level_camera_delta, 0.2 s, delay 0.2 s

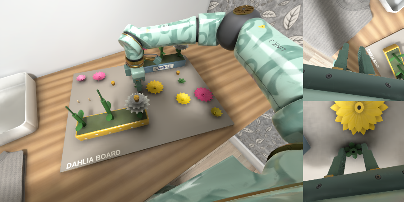R -61 422 396, 0 100 0, 26 0 -97, 34. L -415 196 18, 0 100 0, 48 0 88, 21. Base. Head -24 54. Camera 1227, 0 81 59, 100 0 0

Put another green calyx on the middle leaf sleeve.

R489472488500500500497 L500500500 B500500500 E501500
